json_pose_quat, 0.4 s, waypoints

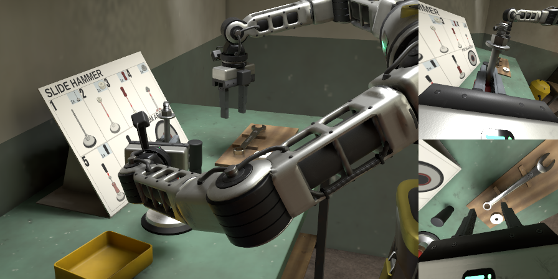R 444 -398 122, 0 0 -100, -53 -85 0, 56. L 499 -22 168, 7 -100 -3, -100 -7 0, 12. Base. Camera 176 963 546, 22 -91 -34, -97 -24 -1
{"right": {"position": [0.444, -0.398, 0.122], "rotation": [0.002, -0.961, 0.275, -0.002], "gripper": 0.056}, "left": {"position": [0.499, -0.022, 0.168], "rotation": [0.474, 0.524, -0.488, 0.512], "gripper": 0.012}, "base": [0.000, 0.000, 0.000]}

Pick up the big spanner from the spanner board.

{"right": {"position": [0.423, -0.452, 0.119], "rotation": [-0.002, -0.782, 0.623, 0.001]}, "left": {"position": [0.498, -0.022, 0.156], "rotation": [0.471, 0.529, -0.489, 0.509], "gripper": 0.000}}
